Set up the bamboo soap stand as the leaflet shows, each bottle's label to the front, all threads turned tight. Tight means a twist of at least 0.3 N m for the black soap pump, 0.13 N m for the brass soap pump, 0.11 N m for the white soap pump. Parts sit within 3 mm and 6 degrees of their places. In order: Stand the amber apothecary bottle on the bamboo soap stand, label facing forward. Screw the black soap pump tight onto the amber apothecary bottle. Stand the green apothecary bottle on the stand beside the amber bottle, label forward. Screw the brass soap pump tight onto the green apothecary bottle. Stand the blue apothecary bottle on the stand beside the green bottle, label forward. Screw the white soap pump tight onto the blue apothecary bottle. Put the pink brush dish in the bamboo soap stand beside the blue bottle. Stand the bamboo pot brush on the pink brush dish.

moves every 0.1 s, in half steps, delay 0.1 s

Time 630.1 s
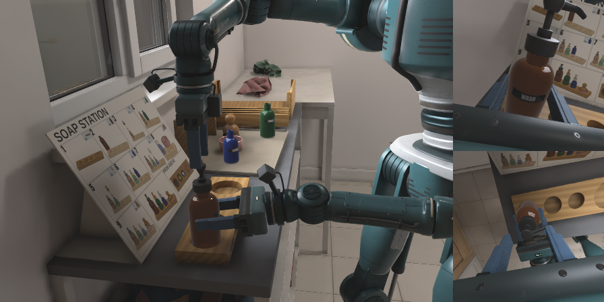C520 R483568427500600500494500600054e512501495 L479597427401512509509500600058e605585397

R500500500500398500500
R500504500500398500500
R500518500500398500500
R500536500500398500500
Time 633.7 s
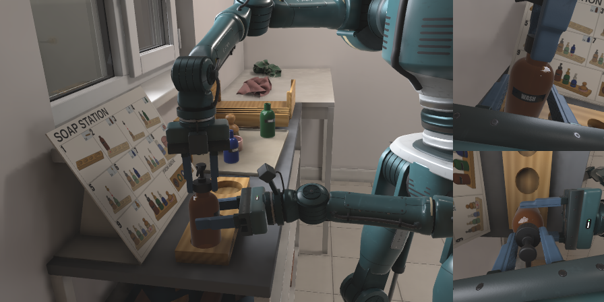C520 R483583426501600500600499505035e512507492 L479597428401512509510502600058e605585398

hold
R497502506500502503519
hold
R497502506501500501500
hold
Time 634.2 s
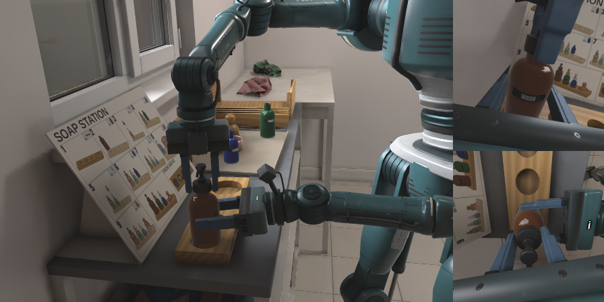C520 R483583427500600500600500504048e512507493 L479597427401512509509500600058e605585398

hold
hold
R500494500500494500500
R499470499500464500500
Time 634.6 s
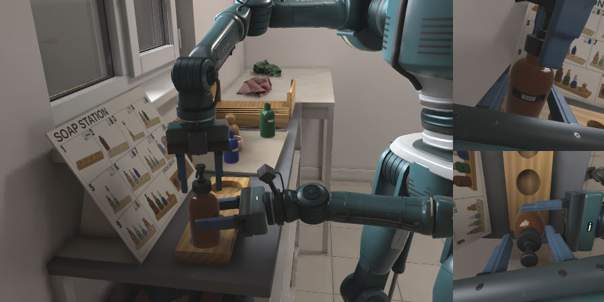C520 R483583427500600500600500505054e512506493 L479597427401512509509499600058e605585398

R499446499500428500500
R500436500500404500500
R500442500500394500500
R499464501500390500500
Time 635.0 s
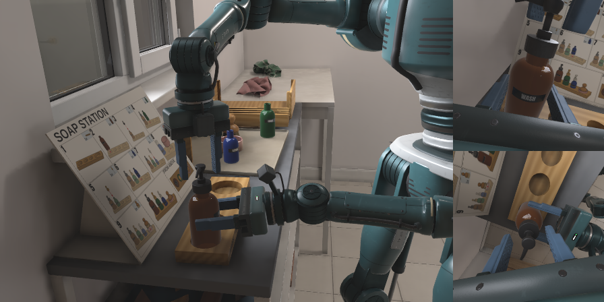C520 R483571427500600500581500559054e512501495 L479597427401512509509499600058e605585398

R500490500500388500500
R500500500500386500500
R500502500500388500500
R500502500500388500500
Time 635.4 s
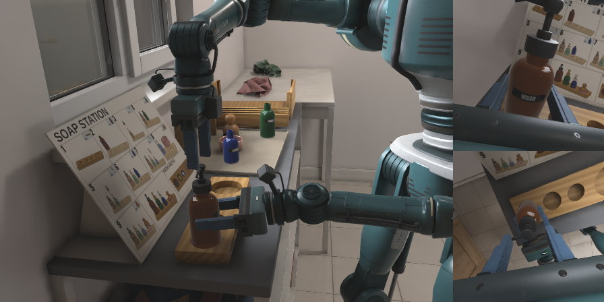C520 R483568427500600500509500600054e511503496 L479597427401512509509500600058e605585398

R500500500501386501500
R500498500501386501500
R500500500500388500500
R500502500500388500500
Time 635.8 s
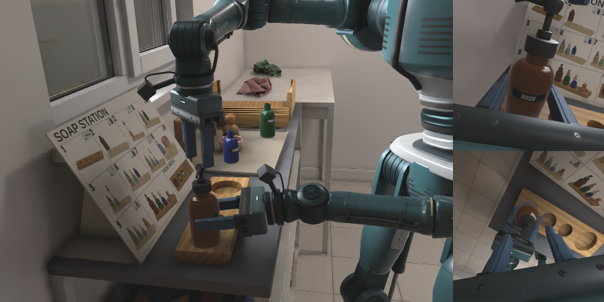C520 R483568427500600500430500571054e511504496 L479597427401512509509499600058e605585398

R500502500500388500500
R500500500500388500500
R500498500500388500500
R500500500500388500500
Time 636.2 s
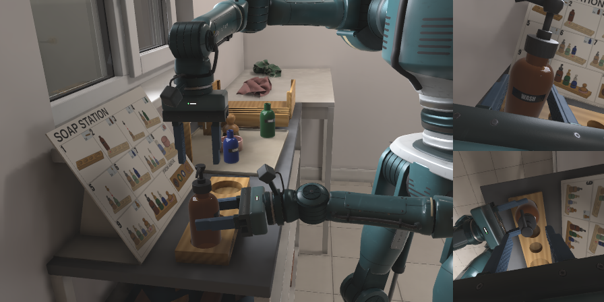C520 R483568427500600500400500494054e511506497 L479597427401512509509499600058e605585398

R500500500500386500500
R500500500501386501500e500498497
R501500499501388501500
R500500497501388499500
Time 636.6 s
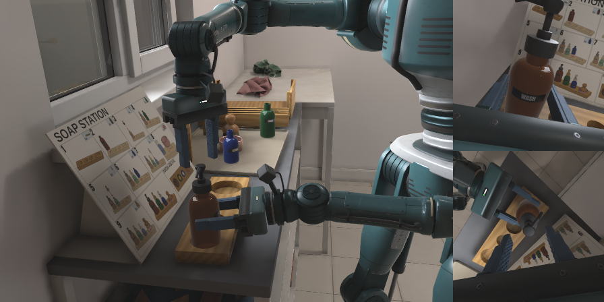C520 R483568427500600500440500420054e511506497 L479597427401512509509500600058e605585398

R500500500501388499500
R500500500500386500500
R500504500500390500500
R500524500500400500500
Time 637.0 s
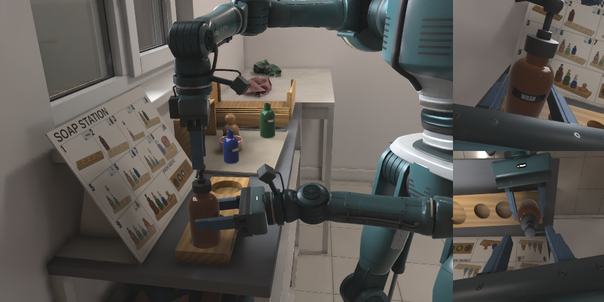C520 R483568427500600500521500402054e511508497 L479597427401512509509500600058e605585398

R500546500500412500500
R500564500500428500500
R501564499501448501460
R501542501501472501460
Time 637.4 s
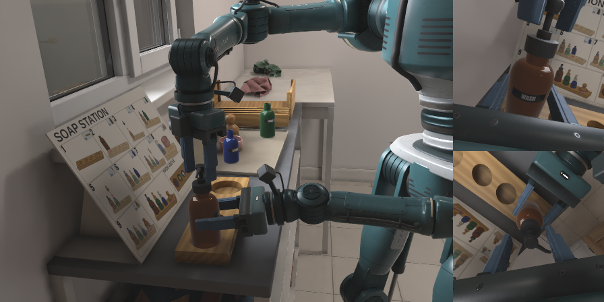C520 R483579427501600500574500432054e511514496 L479597427401512509509500600058e605585398

R500514500500492500460
R500500500500500500460
R497500503500502500463
hold
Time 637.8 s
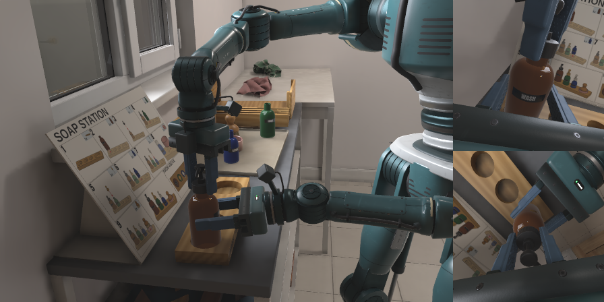C520 R483583426501600500579500439035e511515496 L479597427401512509509500600058e605585397

hold
hold
R496500501501530501500
R496500501501562501500
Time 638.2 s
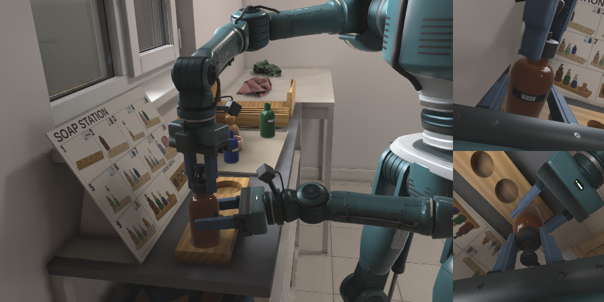C520 R483583426501600500573499432035e511515495 L479597427401512509509500600058e605585397

R496500501500584500500
R497500503500598500500
R497500503499604501500
R497500503499606501500
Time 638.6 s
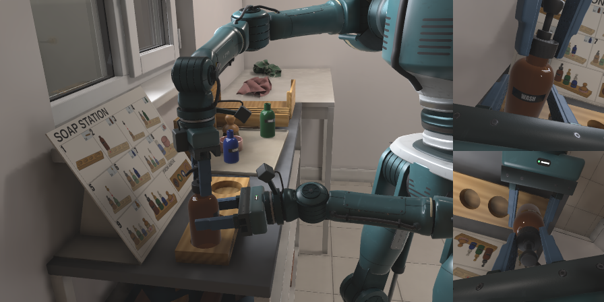C520 R484583426500600500514500401035e511515496 L479597427401512509509501600058e605584397

R494500503500606500500e500490500
R494500503500606500500
R496500501500606500500
R496500504499606501500
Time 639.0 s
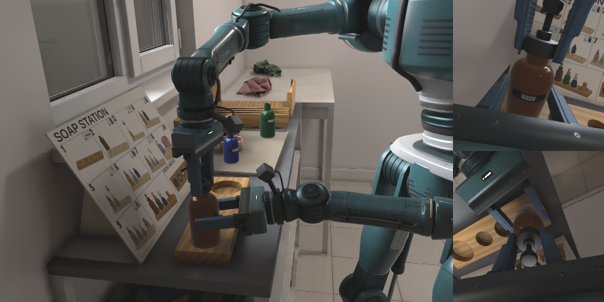C520 R483583426501600500439501420035e511514495 L479597427401513509509501600058e604585396

R496500504499604501500
R496500504500606503500
R497500503500606503500
R497500503500606503500
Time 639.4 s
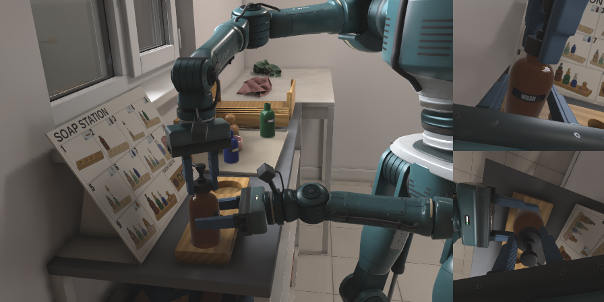C520 R483583426501600500401501486035e511514495 L479597428401512509510502600058e605585397

R496500504500606503500
R497500503500606503500
R497500503500606503500
R497500503500604503500
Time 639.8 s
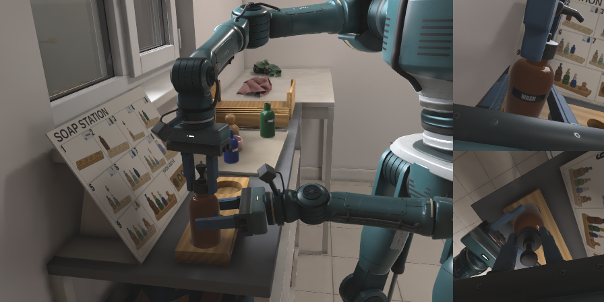C520 R483583426501600500420501560035e511514494 L480597428401511509510501600058e605585398

R499500504500606503500
R499500504500606503500e499488504
R499500504500606503500
R499500501501602501500
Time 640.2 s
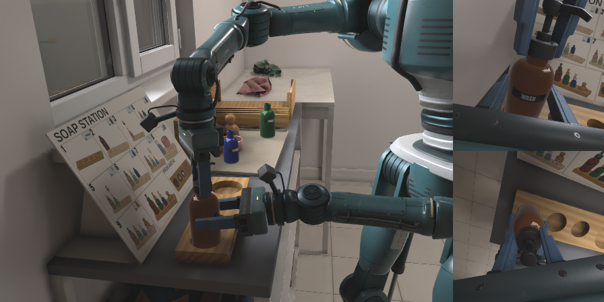C520 R483583427501600500486501599035e511512495 L480597428401511509510501600058e605585398

R499500501501588501500
R500500503501574501500
R500500503500562503500
R499500501499552501500
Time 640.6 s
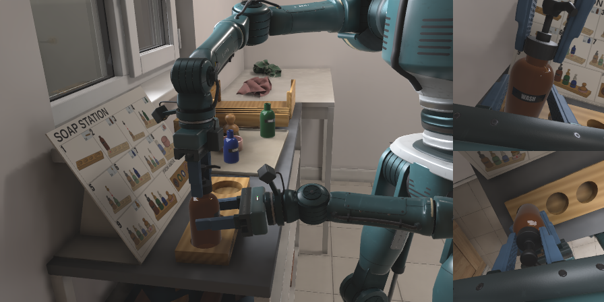C520 R483583427501600500542500591035e511512495 L480597427401511510510500600058e605585398

R499500501500544500500
R500500500501536501500
R500500500500522503500
hold
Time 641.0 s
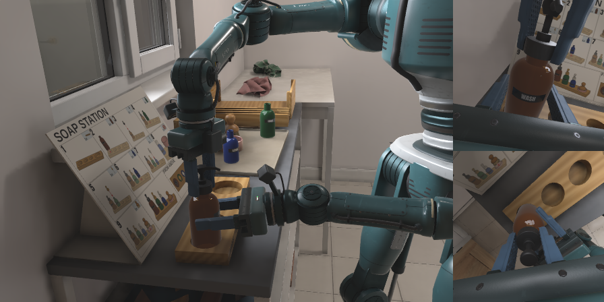C520 R483583427500600500562500578035e511511494 L480597427401512511511500599058e605585397

hold
R499500501500504500519 L499500499501496499512
hold
L500500500
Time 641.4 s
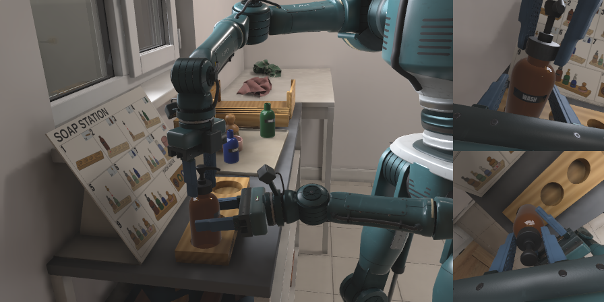C520 R483583427501600500564499577049e511512495 L479597427401512510510500600070e605585397

hold
R500496497 L501500501
R499484499 L508500500
R500464500 L521498499
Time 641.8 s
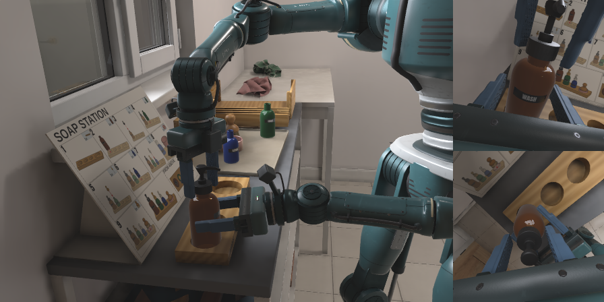C520 R483582427500600500564500577054e511511495 L480597427401512509509500600070e606585397

R500430503 L540494498
R504406513 L554492498
R515420547 L561496505
R524452588 L558498517500502500497
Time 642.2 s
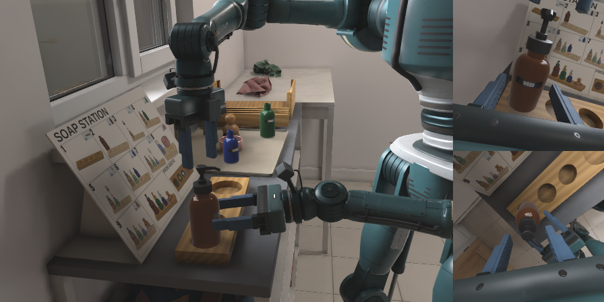C520 R484565431500600500564500577054e510501502 L491596427401512509509500600070e615586394

R529482614e492470624 L547502535500506500500
R532504619e502480626 L536508549500508500500
R533514624 L532512556500508500500
R534514625 L527510554500508500497
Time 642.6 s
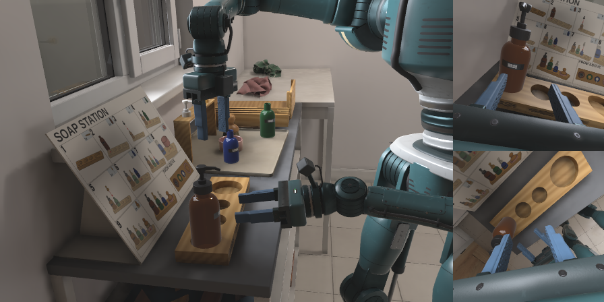C520 R491564457500600500564500577054e510496529 L500597436402513514514500599067e623587397

R536514624 L518506541500506500500
R533514624 L511504526500504500500
R533514624 L505502511
R534514625
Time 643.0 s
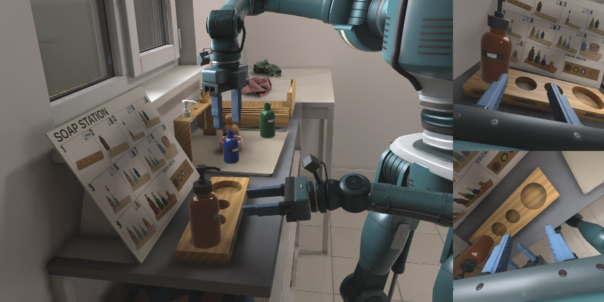C520 R498567484500600500564500577054e519499556 L503598443402513517517500599064e624588400

R535514622 L501500501
R533514624
R533512624
R535512622
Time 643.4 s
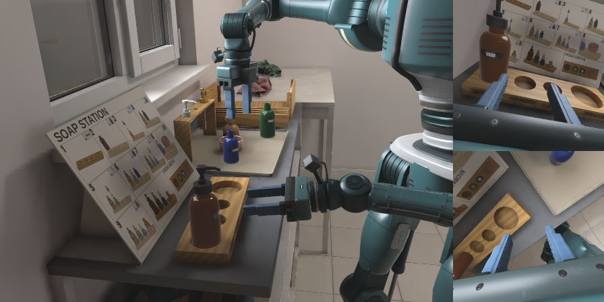C520 R505569511500600499564500577054e538506579 L503598443402513517517500599064e625588400

R535512622
R533512624
R533514624e624546542
R533514624e621548528
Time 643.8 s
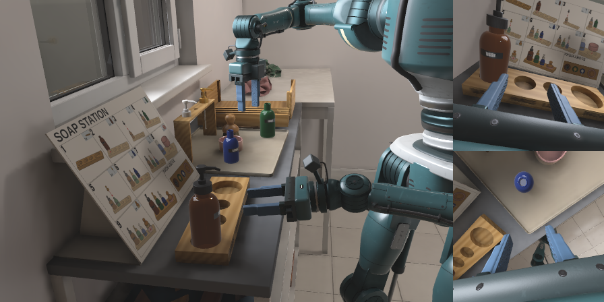C520 R513572538500600499564500577054e566515592 L503598443402513517517500599064e625588400

R532512622e614544515
R532512625503500500500e607534505
R533512624e595524498
R533512624e582516493
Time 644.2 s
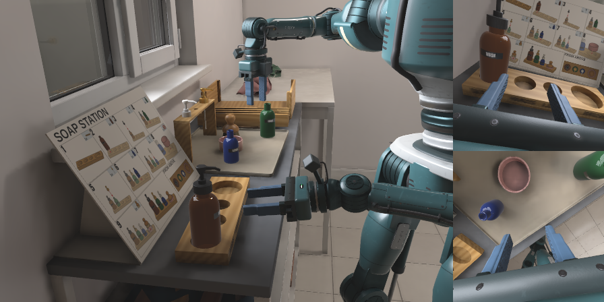C520 R520575565500600499564501577054e590523594 L503598443402513517517500599064e625588400

R533512624e568512490
R532512622e554506490
R532514617e541504491
R528514607e527502493
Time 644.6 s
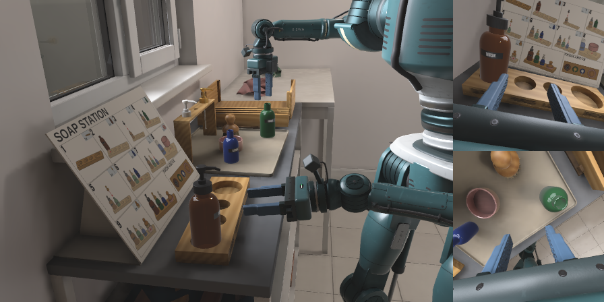C520 R527577591500600499564501577054e603525592 L503599443402513517517500599064e625588400

R518518574e511498497
R509520538e504500499
R504514516501500499500e500502500
hold
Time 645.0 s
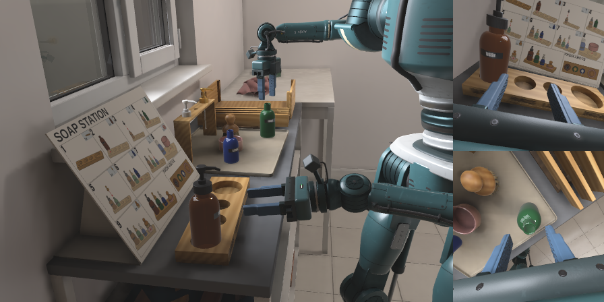C520 R530581602500600499564501577054e605526591 L503599443402513517517500599064e625588400

hold
hold
hold
R499510499500500500496
R499522496500500500490
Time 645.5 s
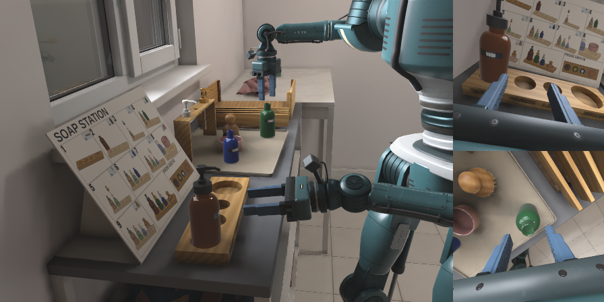C520 R530582602500600500564500577054e605526591 L503598443402513517517500599064e625588400

R499534496499500501500
R499540496
R501536499e500512497
R501526499
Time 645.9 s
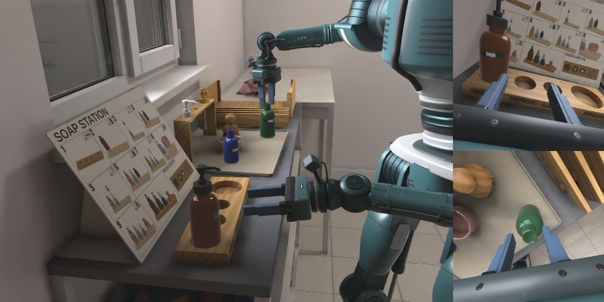C520 R530590601500600499564501577044e604527591 L503598443402513517517500599064e625588400

R501514499
hold
hold
R500500500499500499460
R500500500499500499460
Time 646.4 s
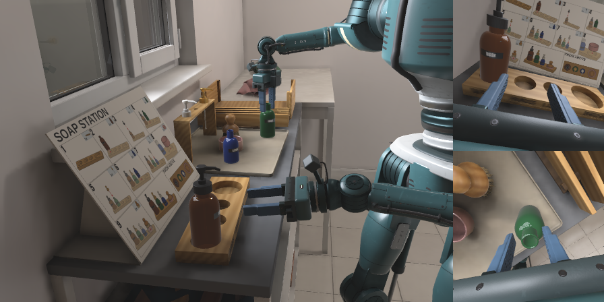C520 R530591601500600499564501577044e604527591 L503599443402513517517500599064e625588400

R500500500500500500460
R500500500500500500467
hold
hold
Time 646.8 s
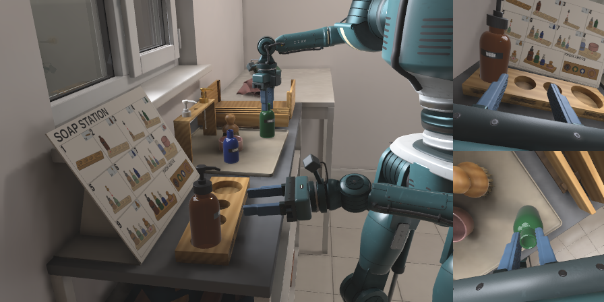C520 R530591601500600499564501577023e604527591 L503598443402513517517500599064e625588400

hold
hold
R499484499
R497468491
R488456462500494500500e499496501
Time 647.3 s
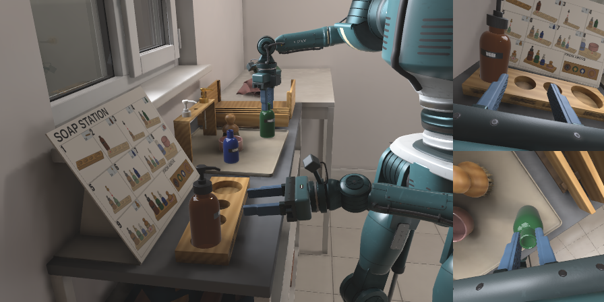C520 R530589601500600498564501577023e604526591 L503599443402513517517500599064e625588400

R479454429501486501500e487494504
R471468403501480501500e473496507
R468488386500478500500e459496509
R465496381497478500500e443492510
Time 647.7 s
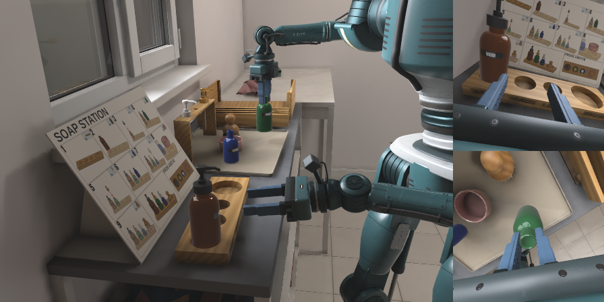C520 R525581584500600500555500584023e599525592 L503599443402513517517500599064e625588400

R465498381497478500500e432488510
R467498379500478500500e419484508
R465498378500476500500
R465496381497476500500
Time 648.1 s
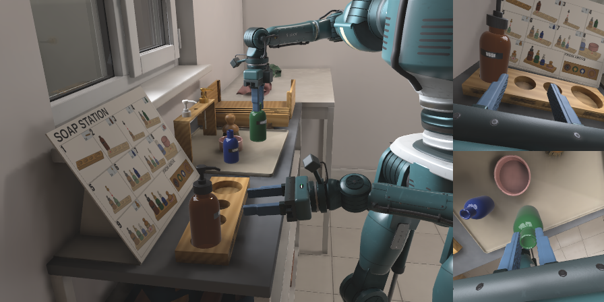C520 R518581557500600500539500592023e580521594 L503598443402513517517500599064e625588400

R465498381497478500500
R467498382499478501500
R467496379499478501500
R467496379500478500500
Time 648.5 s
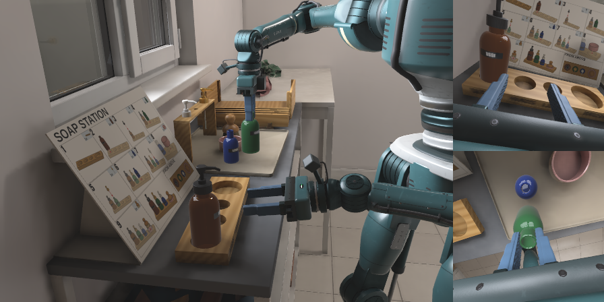C520 R510581531500600500523500597023e553512588 L503599443402513517517500599064e625588400

R464498379500476500500e376452423
R463496380499476501500e388456413
R464494379499478501500e400464402
R465498381497478500500e413476395
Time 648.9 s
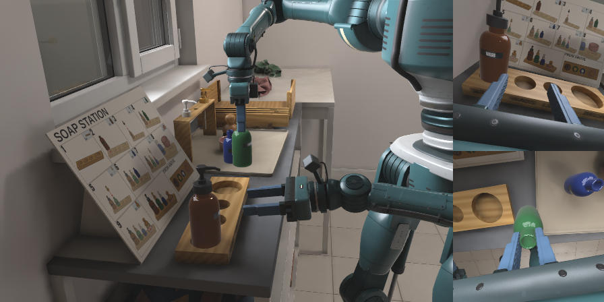C520 R503580505501600500505500600023e528502569 L503598443402513517517500599064e625588400

R464498379499478501500
R465496381499478501500
R464496379499478501500
R463496378499476501500
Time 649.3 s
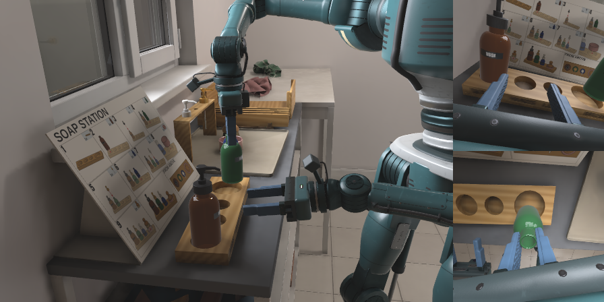C520 R496580479501600500488500599023e513501544 L503598443402513517517500599064e625588400

R464496382500476500500
R467498390499478501500
R471502400499478501500
R479510432499484501500
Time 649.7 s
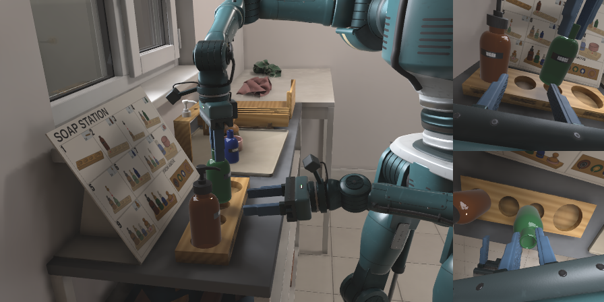C520 R489580453501600500471500596023e508504520 L503599443402513517517500599064e625588400

R487516463499492501500
R492510486
hold
hold
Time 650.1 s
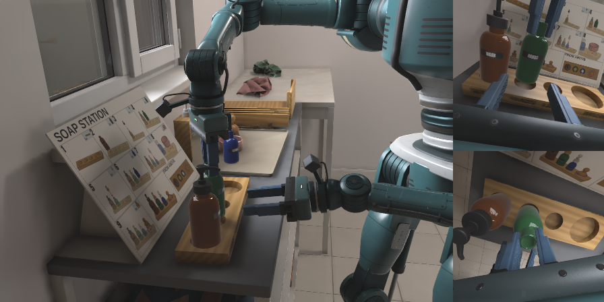C520 R487582445500600500465500594023e508506515 L503599443402513517517500599064e625588400

hold
hold
hold
R500498503
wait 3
